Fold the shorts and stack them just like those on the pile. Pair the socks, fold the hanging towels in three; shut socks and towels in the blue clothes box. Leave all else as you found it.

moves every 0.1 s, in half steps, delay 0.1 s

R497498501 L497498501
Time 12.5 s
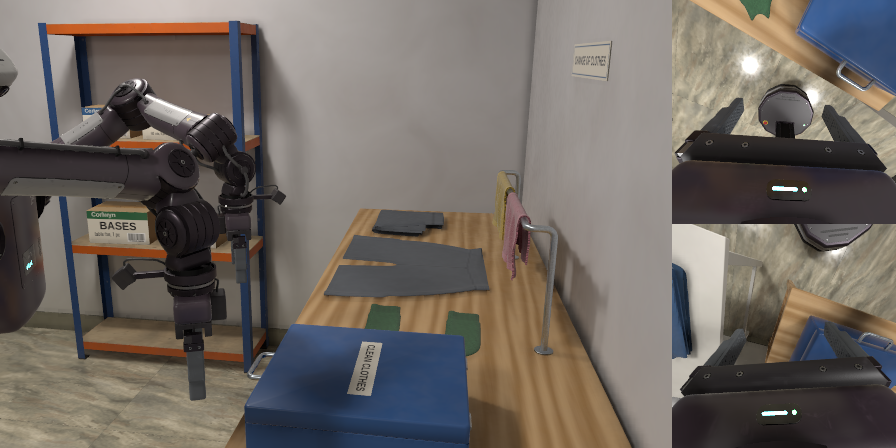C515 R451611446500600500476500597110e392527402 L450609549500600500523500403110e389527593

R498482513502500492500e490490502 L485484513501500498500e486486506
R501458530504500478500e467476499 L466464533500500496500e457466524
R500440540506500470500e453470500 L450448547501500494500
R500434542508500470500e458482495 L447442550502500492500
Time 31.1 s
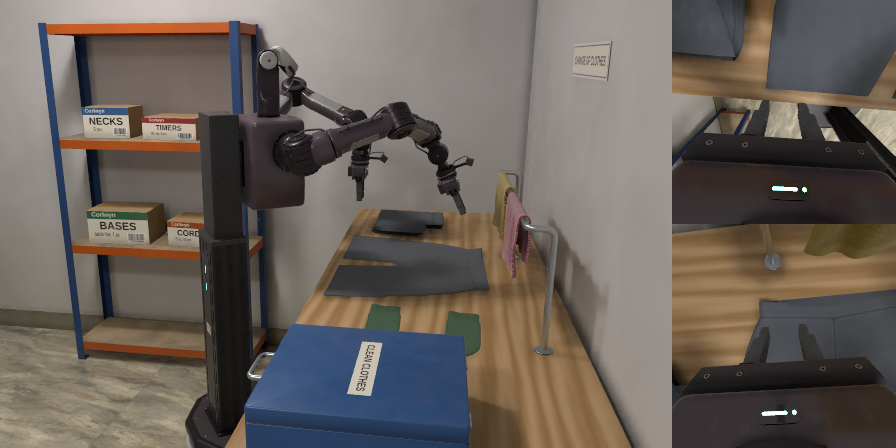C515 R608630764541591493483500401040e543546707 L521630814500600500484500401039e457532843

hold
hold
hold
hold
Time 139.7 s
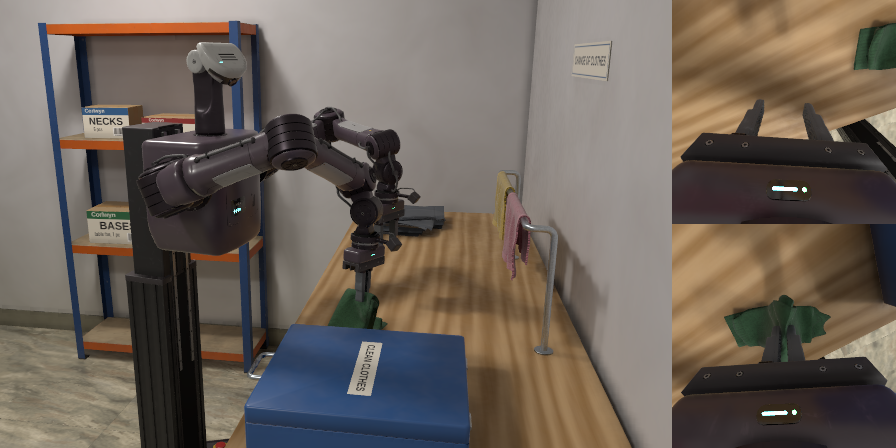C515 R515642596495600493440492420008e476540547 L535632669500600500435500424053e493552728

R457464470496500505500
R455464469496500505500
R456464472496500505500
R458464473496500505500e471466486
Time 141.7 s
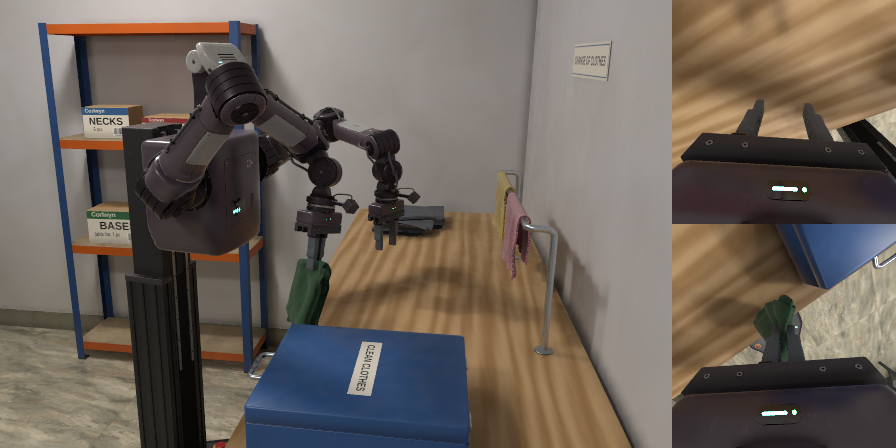C515 R487617577487598483441479422008e454518534 L535632669500600500435500424053e493552728

hold
hold
hold
hold
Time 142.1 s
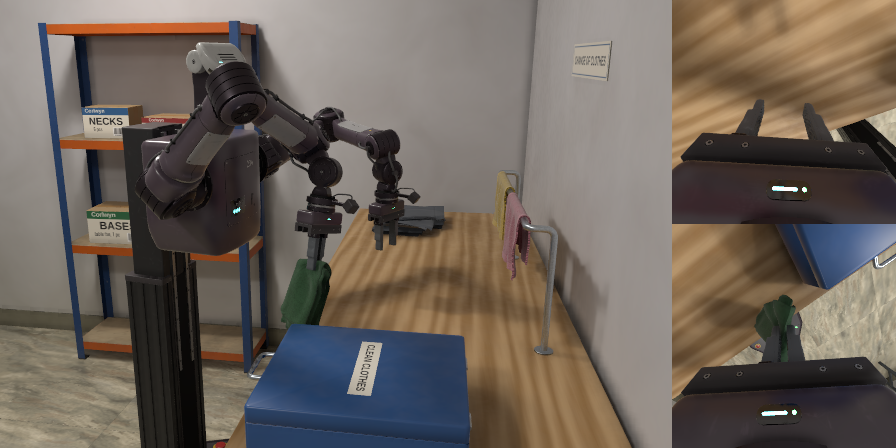C515 R487617577487598483441479422008e454518534 L535632669500600500435500424053e493552728

hold
hold
hold
hold
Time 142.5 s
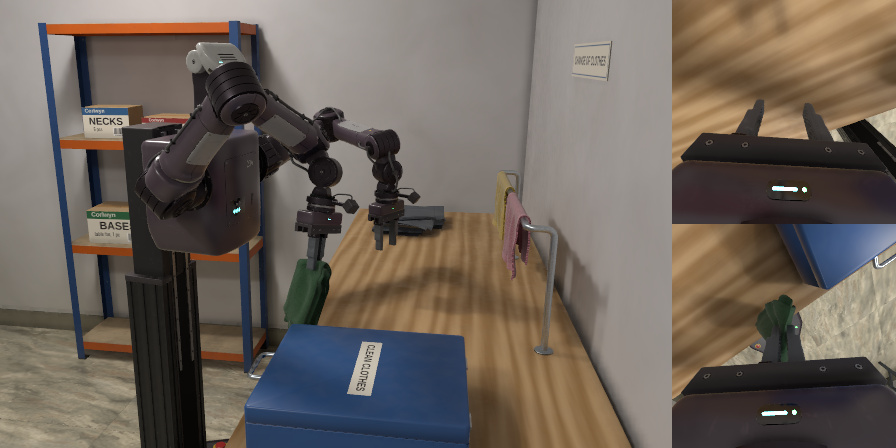C515 R487617577487598483441479422008e454518534 L535632669500600500435500424053e493552728

hold
hold
hold
hold
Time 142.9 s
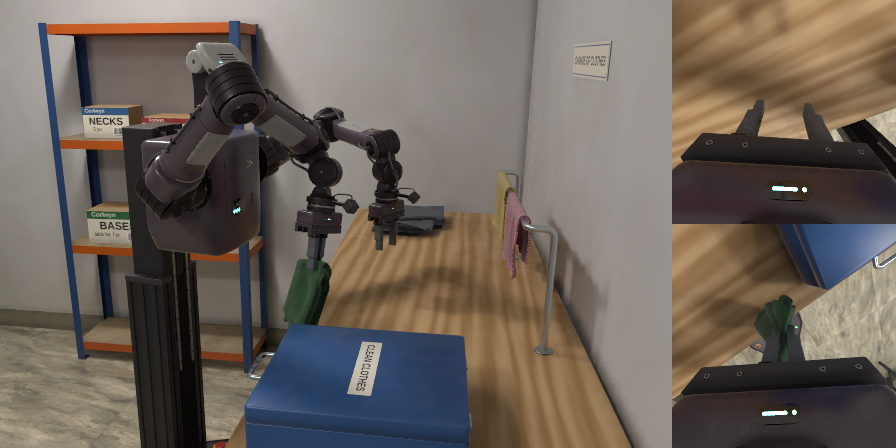C515 R487617577487598483441479422008e454518534 L535632669500600500435500424053e493552728

hold
hold
hold
hold
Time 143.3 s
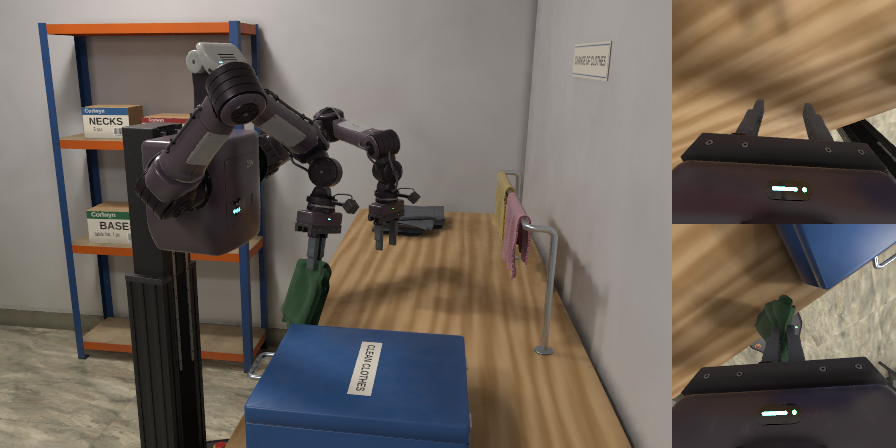C515 R487617577487598483441479422008e454518534 L535632669500600500435500424053e493552728

hold
hold
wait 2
R498514499500510500500
R498530499500518500500
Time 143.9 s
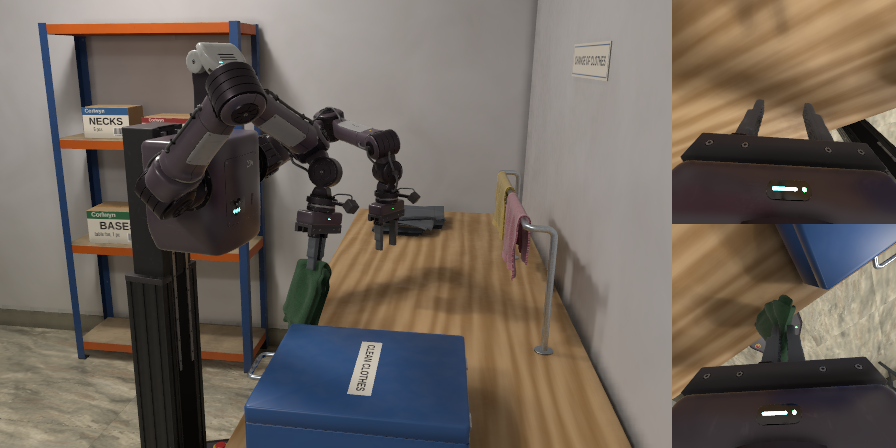C515 R487617577487598483440479422008e454518534 L535632669500600500435500424053e493552728

R498536499500520500500
R498534499500520500500
R498534499500520500500
R500532500500520500500
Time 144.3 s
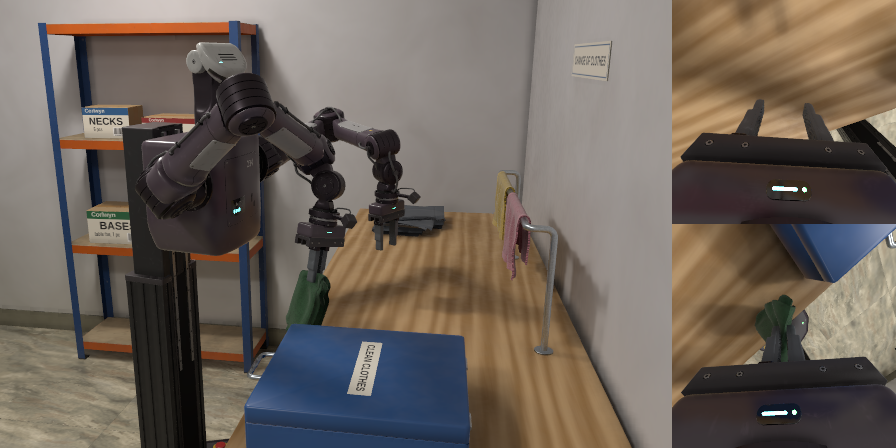C515 R487625577485598486429479432008e458522532 L535632669500600500435500424053e493552728

R511524501500516500500
R522518500499512502500
R527514500498510504500
R527514500496510503500
